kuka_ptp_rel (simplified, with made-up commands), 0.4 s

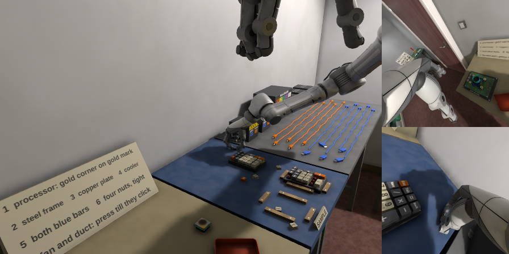R joints -25 50 4 95 27 -41 40, 360 -693 6, 0 0 -100, 84 -54 0, 2, tips 17 37 122, 18 65 124, 7 47 77, -10 43 68. L joints 98 46 -63 85 -108 88 -121, 673 47 521, 0 0 -100, -100 0 0, 104, tips 9 10 133, 25 -112 135, 6 -113 135, -11 -113 131. Torso joints 862. Base. Camera 874 288 542, -28 -89 -36, -95 32 -4

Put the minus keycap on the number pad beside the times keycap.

R: PTP_REL {A1 -4.08, A2 3.76, A3 0.95, A4 5.77, A5 3.81, A6 0.36, A7 -1.93}
R: GRIP(0.0)
R: SET_middle({middle_x 0.1, middle_y 1.1, middle_z -3.3})
R: SET_ring({ring_x 0.0, ring_y 0.6, ring_z -2.8})
L: PTP_REL {A1 0.00, A2 0.05, A3 0.01, A4 0.08, A5 0.01, A6 0.01, A7 0.03}
